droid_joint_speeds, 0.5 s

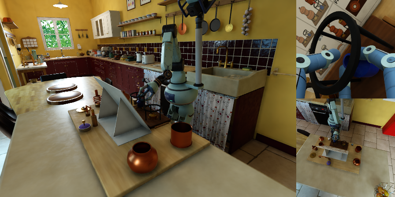R joints -36 30 122 -129 45 -28, 544 238 116, 87 -2 -50, -50 -6 -87, 22, tips 0 -18 146, 19 10 146, -17 8 146. Torso joints 308. Base. Camera 1039 1125 477, -50 -80 -34, -84 54 -4

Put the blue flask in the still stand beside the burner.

[0.03, 0.11, -0.07, -0.07, 0.01, 0.05, 0.94, 0.000, 0.000, 0.000, 0.000, 0.000, 0.000, 0.000, 0.000, 0.000, 0.000, 0.000, 0.000, 0.000]
